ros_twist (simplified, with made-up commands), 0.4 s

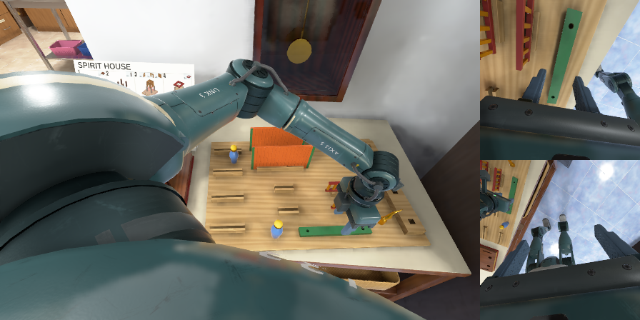R 382 -166 454, 0 0 -100, 0 -100 0, 110. L 464 89 74, 0 0 -100, -63 -78 0, 46. Base. Head 49 49. Camera 81 59 626, 44 50 -75, 75 -66 0

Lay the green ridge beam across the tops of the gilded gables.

right_twist: {linear: {x: 0.000, y: 0.000, z: 0.000}, angular: {x: 0.00, y: 0.00, z: 0.00}}
right_gripper: {position: 0.110}
left_twist: {linear: {x: 0.015, y: -0.024, z: -0.068}, angular: {x: -0.01, y: -0.01, z: 0.00}}
left_gripper: {position: 0.046}
cmd_vel: {linear: {x: 0.000, y: 0.000}, angular: {z: 0.000}}
head: {pan: 0.00, tilt: 0.00}
